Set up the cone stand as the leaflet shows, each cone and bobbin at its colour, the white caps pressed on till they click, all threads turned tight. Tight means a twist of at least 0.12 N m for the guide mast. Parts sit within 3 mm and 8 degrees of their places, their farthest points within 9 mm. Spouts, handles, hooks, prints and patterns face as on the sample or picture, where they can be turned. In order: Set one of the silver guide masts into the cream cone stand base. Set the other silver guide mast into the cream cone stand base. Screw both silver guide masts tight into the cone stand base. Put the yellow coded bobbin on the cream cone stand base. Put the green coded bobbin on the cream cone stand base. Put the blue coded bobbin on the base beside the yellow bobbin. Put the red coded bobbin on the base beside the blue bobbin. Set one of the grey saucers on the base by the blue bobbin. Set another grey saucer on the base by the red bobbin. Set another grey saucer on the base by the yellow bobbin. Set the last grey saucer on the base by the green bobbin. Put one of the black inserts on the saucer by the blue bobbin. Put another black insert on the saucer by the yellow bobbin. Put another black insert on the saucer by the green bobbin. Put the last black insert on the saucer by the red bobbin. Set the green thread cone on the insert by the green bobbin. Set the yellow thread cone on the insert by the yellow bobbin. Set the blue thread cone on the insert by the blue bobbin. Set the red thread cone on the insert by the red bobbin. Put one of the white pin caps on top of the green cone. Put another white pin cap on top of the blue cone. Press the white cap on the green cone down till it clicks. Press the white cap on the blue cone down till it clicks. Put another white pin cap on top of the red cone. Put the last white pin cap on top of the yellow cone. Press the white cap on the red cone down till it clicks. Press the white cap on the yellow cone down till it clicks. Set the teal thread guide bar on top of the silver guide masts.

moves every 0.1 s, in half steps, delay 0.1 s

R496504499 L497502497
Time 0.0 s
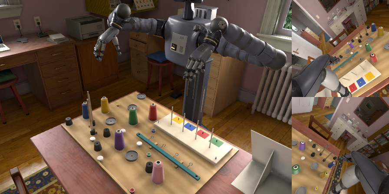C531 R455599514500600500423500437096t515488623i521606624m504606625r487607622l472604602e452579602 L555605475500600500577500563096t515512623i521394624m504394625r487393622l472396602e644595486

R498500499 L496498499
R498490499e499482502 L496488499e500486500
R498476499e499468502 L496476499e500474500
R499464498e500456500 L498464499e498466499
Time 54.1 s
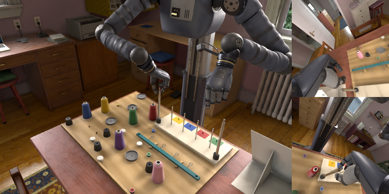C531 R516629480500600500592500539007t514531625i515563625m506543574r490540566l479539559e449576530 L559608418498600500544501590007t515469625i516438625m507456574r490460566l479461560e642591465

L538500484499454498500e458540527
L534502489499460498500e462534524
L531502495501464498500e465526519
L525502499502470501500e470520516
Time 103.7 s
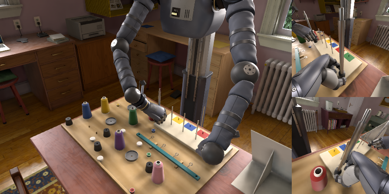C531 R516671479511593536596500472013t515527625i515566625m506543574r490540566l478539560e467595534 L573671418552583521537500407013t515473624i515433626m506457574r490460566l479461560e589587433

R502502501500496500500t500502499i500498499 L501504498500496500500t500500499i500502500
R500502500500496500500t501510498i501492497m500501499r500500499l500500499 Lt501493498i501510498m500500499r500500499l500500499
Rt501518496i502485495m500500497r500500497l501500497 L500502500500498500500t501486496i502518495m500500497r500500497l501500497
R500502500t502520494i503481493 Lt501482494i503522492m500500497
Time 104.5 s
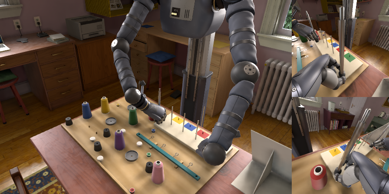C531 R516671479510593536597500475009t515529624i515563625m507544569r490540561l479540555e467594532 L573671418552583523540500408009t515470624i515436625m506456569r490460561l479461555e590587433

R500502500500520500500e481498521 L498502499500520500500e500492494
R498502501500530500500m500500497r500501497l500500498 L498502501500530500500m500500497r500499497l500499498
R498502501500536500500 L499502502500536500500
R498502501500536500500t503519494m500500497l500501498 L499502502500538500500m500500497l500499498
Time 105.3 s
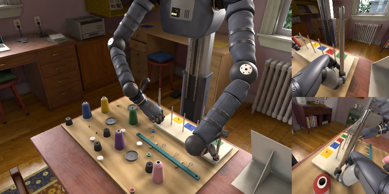C531 R516671480524593529577500437009t512529624i515564625m507544564r490541557l478541552e461596546 L573671418556583499498500400010t516470624i515436625m507456564r490458556l478459551e588587433

Rt500499500i500501500 Lt500502500i500498500
Rt501498500i500503500 Lt499502500i500497500
Rt501497500i500504500 Lt499504500i500497500
Rt502493500i500507500m500500502r500500502l501500502 Lt499506500i500494500m500500504r500501502l501501502
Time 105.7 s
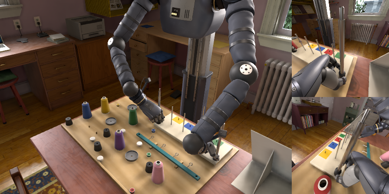C531 R516671479525593528575500434013t512526624i515566625m507544565r491540558l478540552e460597548 L573671418556583497494500400013t516472624i515432625m507457565r491459557l478459552e588587433

Rt502494500i500506500m500500506r499500504l501499503 Lt499506500m500500506l501501504
Rm500500506r499499504l500499505 L500502500i500497500m500500506r499499505l500501503
R500502500500498500500t501501500i500499500m499500506 L500502500500496500500t500500501i500502500m500500505r499500504
R501502498500482500500m499500504r500500502l500500503 L501502498500482500500i500502500r500501503l500500502
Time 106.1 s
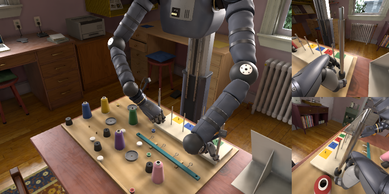C531 R516671480525593528575500434022t514520624i515572625m507543571r490540562l479539557e460597548 L573671418556583497494500400022t515478624i515427626m507457571r490460561l478460556e588587433

R502500499500468500500i500499500r500500502 L501502496500468500500t500499500m500500502r500501503
R503500497500464500500t501501500r500500502l501500502 L499502496499464502500
R502502499500464500500r500500502 L499504496499464502500m499499501l500500502
R502502499500462500500 L501504496500464500500r500499501
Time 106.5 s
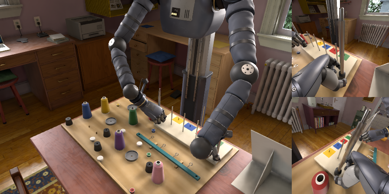C531 R516671479518593533588500452020t515522624i515571625m506543573r490540564l479539559e462596542 L573671418555583509516500401020t515477624i515429626m507457573r490461565l478460557e589587433

R502502501500466500500t500504500i500495500m500500501r500501501 L501502496500466500500t500496500i500506500r500499501
R500502500500478500500 L501502498500478500500
R500502500500490500500t500504500i500495500 L502502499500490500500t500496500i500506500
R502502501500494500500t500503500i500495500 L500502500500496500500t500496500i500501500
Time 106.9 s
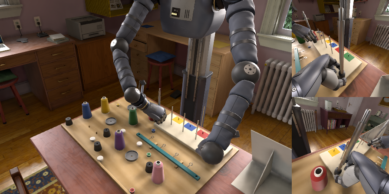C531 R516671479511593536596500471014t515526624i515567626m506543574r490540566l479539560e466595534 L573671417552583520536500407015t515474624i515433626m506456574r490460566l478460559e590587433

R500502500500496500500t500503500i500495500 L498502499500496500500t500496500
R500502500500496500500t500503500i500494500 L498504499500496500500t500496500
R500502500500496500500i500495498 L501504498500496500500t500501500i500503499
Rt501509497i502489496m500500498r500500498l500501498 Lt500493498i501510497m500500499r500500499l501500500
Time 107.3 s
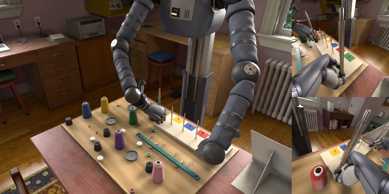C531 R516671480510593536597500474011t515527624i515564626m506543574r490540566l479539560e467594533 L573671417551583522539500408012t515471624i515433626m506456574r490460566l478460559e590587433

R500504500t502516495i503484494m500500497r500500497l501500497 L500502500t501486496i502517495m500500497r500500497l501500498
Rt502517495i503483494m500500497r500500497l501500497 Lt501481494i503521493
Ri502482494m500500497r500500497l501500497 Lm500500497r500500497l501500497
Rm500500497r500500497 Lm500500497r500500497
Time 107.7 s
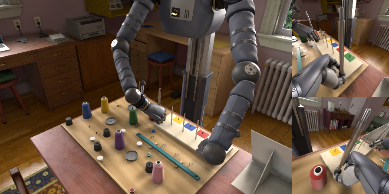C531 R516671479510593536597500475009t515529624i516563625m506543571r490540563l479539557e467594532 L573671418551583522540500408009t515470624i515436625m506456571r490460563l479460557e590587433

Rt501517495i503482494m500500497r500500497l500500498 Lm500500497r500500497l500500498
R500502500500504500500t501518495m500500497r500500497l500500498 L498502499500504500500m500500497r500500497l500500498
R498502499500510500500i503481493m500500497l500500498e487494509 L498502499500510500500m500500497r500500497l500500498
R498502501500518500500m500500497r500501498l500501498 L498502499500518500500
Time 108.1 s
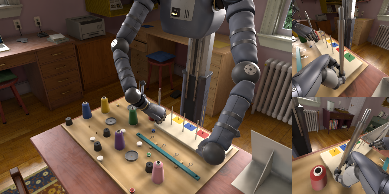C531 R516671479510593536596500473009t515528624i516562625m506544568r490540559l479539554e467594533 L573671418552583521538500407009t515470624i515436625m506456567r490460560l479460554e590587433

R498502501500528500500m500500497l500501498 L498502501500528500500m500500497r500499498l500499498
R498502501500534500500 L499500502500534500500
R496502501500536500500t504518494m500501498r499501499l500501499 L499500502500536500500
R496502501500538500500 L499502502500538500500m500499498r499499499l500499499
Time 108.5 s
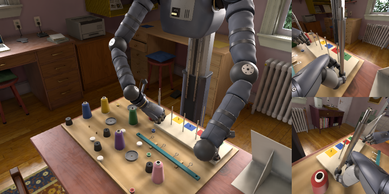C531 R516671480517593533589500454009t512529624i515562625m506544564r490541557l479540552e463595539 L573671418555583510518500402009t517470624i515435625m506456564r491459558l479459552e589587433

R498502501500538500500t505517495i503482494 L499502502500538500500t500483494i503519494
R498502501498528499500t502508498i501491497 L501500502500528500500t499492498i501509498m500500499
R498502499498514499500t501500500i500500499m500499501r501500500 L502502501501516498500t499500500i500499500m500501501r501501501l500501501
R499502498500506500500t501498500i500501500 Lt498502500i500498500
